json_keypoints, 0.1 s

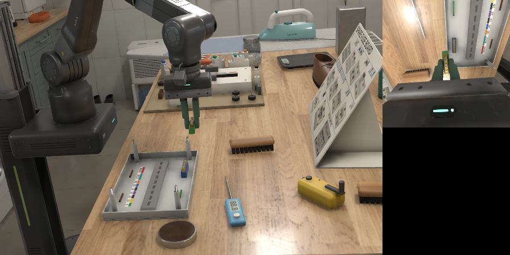R 506 -403 996, 0 1 -100, -100 -3 0, 13. Base. Camera 652 -1546 1460, -12 92 -38, 99 9 -10
{"arm": {"points": [505.8, -403.9, 1116.1, 522.1, -402.7, 996.1, 489.5, -403.5, 996.1]}, "base": [0.0, 0.0, 0.000]}

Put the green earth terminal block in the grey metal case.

{"arm": {"points": [492.8, -455.1, 1111.6, 502.7, -454.8, 991.6, 482.5, -455.1, 991.6]}, "base": [-0.1, -0.2, 0.000]}
